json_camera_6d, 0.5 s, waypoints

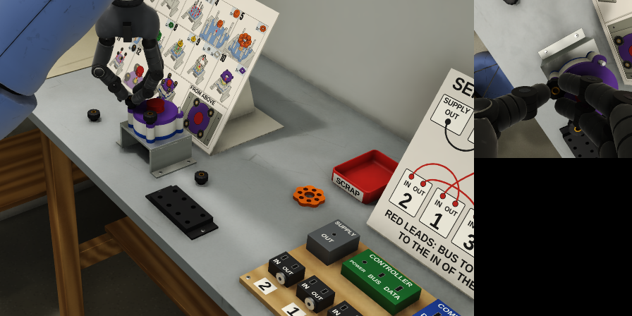R -198 -125 1404, -5 82 56, 99 -2 12, 6, tips 0 -14 175, 15 15 177, -15 13 177. Camera 832, 5 -82 -56
{"arm": {"position": [-0.198, -0.125, 1.404], "rotation": [-0.110, -0.566, 0.817, 0.993, -0.020, 0.119], "gripper": 0.006, "thumb": [0.000, -0.014, 0.175], "index": [0.015, 0.015, 0.177], "middle": [-0.015, 0.013, 0.177]}}

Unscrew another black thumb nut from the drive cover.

{"arm": {"position": [-0.198, -0.123, 1.404], "rotation": [-0.651, -0.458, 0.605, 0.757, -0.336, 0.561], "gripper": 0.002, "thumb": [0.000, -0.012, 0.175], "index": [0.015, 0.013, 0.176], "middle": [-0.015, 0.013, 0.177]}}
